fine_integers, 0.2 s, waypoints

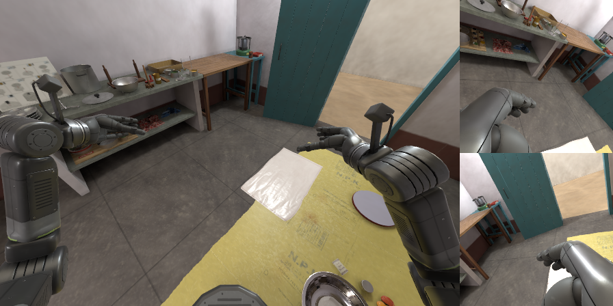R 479 -240 323, 63 57 -52, 68 -74 2, 96, tips 15 -12 123, 21 106 124, 4 106 125, -13 107 122, -28 104 102. L 535 288 330, 46 -76 -46, -78 -60 20, 96, tips 15 12 123, 21 -106 124, 4 -106 125, -13 -107 122, -28 -104 102. Base. Camera 115 1 611, 73 -1 -68, -1 -100 0
47921,-23979,32301,-23034,-9127,-13041,9600,1494,-1204,12306,2112,10564,12424,394,10632,12532,-1255,10668,12163,-2816,10435,10223,53466,28774,33042,20900,-8754,11149,9600,1502,1198,12309,2111,-10565,12424,397,-10618,12530,-1257,-10691,12154,-2815,-10437,10222,0,0,0

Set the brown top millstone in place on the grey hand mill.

47850,-24004,32331,-23030,-9126,-13046,9600,1492,-1200,12307,2112,10562,12425,393,10631,12533,-1256,10666,12164,-2816,10434,10224,53390,28743,33095,20900,-8775,11184,9600,1501,1195,12310,2112,-10562,12425,397,-10616,12531,-1257,-10692,12153,-2815,-10436,10223,6274,501,-926
